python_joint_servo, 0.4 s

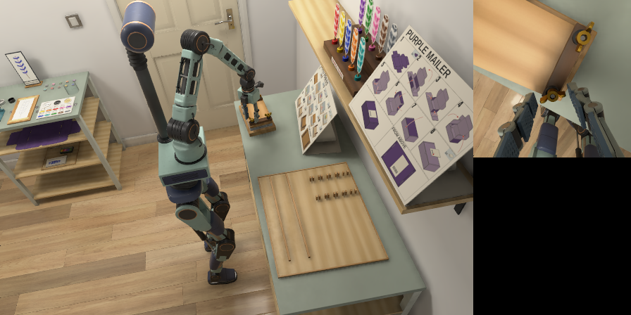R joints -55 29 -17 118 14 35 164, 352 276 111, 0 0 -100, 71 -70 0, 50. Torso joints 425. Base. Camera 211 -1180 1399, 1 68 -73, 98 -15 -12
arm.servo_j([-0.954, 0.507, -0.288, 2.053, 0.237, 0.616, 2.855])
arm.gripper.move(0.050)
torso.move(0.425)
base.move(0.000, 0.000, 0.000)

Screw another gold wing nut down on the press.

arm.servo_j([-0.906, 0.404, -0.187, 1.983, 0.101, 0.763, 2.448])
